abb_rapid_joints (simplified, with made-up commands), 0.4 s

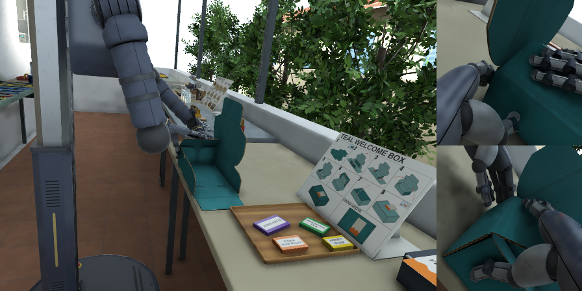R joints 16 12 -85 105 -40 -94 65, 350 18 862, 34 -28 -90, 93 22 28, 96, tips 44 14 123, 26 141 100, 10 156 99, -16 147 95, -40 123 85. L joints 39 37 -83 64 -21 50 124, 427 84 848, -53 -72 -46, -78 62 -8, 65, tips 17 -41 119, 12 -122 113, -2 -120 123, -15 -122 115, -32 -112 97. Torso joints 826. Base. Camera 35 -1048 1234, 37 89 -28, 93 -35 11
T_ROB_R: MoveAbsJ [16.3,12.1,-85.5,104.6,-39.7,-94.3,64.9], v10, fine, tool0;
T_ROB_R: g_MoveTo 96.0;
T_ROB_R: Set_thumb [43.9,14.2,123.0];
T_ROB_R: Set_index [26.3,141.1,100.0];
T_ROB_R: Set_middle [9.8,155.6,98.6];
T_ROB_R: Set_ring [-16.0,147.5,94.6];
T_ROB_R: Set_little [-39.8,123.0,85.1];
T_ROB_L: MoveAbsJ [39.5,37.5,-83.2,63.5,-20.8,50.1,124.2], v10, fine, tool0;
T_ROB_L: g_MoveTo 65.1;
T_ROB_L: Set_thumb [16.7,-40.7,119.2];
T_ROB_L: Set_index [11.7,-121.8,112.6];
T_ROB_L: Set_middle [-1.8,-119.9,123.0];
T_ROB_L: Set_ring [-15.1,-122.2,115.2];
T_ROB_L: Set_little [-32.1,-112.1,96.9];
Set_torso [826.2];
Set_base [0.0,0.0,0.0];

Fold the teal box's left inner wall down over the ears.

T_ROB_R: MoveAbsJ [13.1,16.7,-77.0,109.5,-30.3,-87.6,72.9], v100, fine, tool0;
T_ROB_R: Set_thumb [43.9,16.9,123.1];
T_ROB_R: Set_index [27.2,141.2,100.2];
T_ROB_R: Set_middle [10.4,155.5,98.2];
T_ROB_R: Set_ring [-16.4,147.4,95.7];
T_ROB_R: Set_little [-39.9,123.3,84.7];
T_ROB_L: MoveAbsJ [39.4,37.4,-83.3,63.6,-20.9,50.0,124.3], v20, fine, tool0;
T_ROB_L: g_MoveTo 63.3;
T_ROB_L: Set_thumb [16.8,-40.8,119.2];
T_ROB_L: Set_index [10.8,-121.2,112.7];
T_ROB_L: Set_middle [-1.4,-117.2,123.9];
T_ROB_L: Set_ring [-14.5,-121.9,115.4];
T_ROB_L: Set_little [-32.1,-112.2,96.9];
Set_base [0.0,0.1,0.0];
